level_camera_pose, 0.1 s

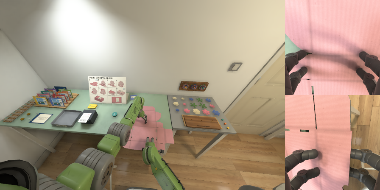R 56 792 300, 5 86 50, -7 50 -86, 46, tips 19 -31 131, 18 31 130, -18 31 130, -18 -31 130. L -29 772 523, 0 100 -1, 100 0 -9, 100, tips 18 58 146, 18 -58 147, -18 -59 146, -18 58 147. Base. Camera 789, 0 65 76, 100 0 0
R514698325505586550493550414046t500500500i500500500m500500500r500500500 L493693381500600499600500491100t500500500i500500500m500500500r500500500 B500500500

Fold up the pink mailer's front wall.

R514698328504587550492550414046 L492695381500600500600500491100m500503501r500501500
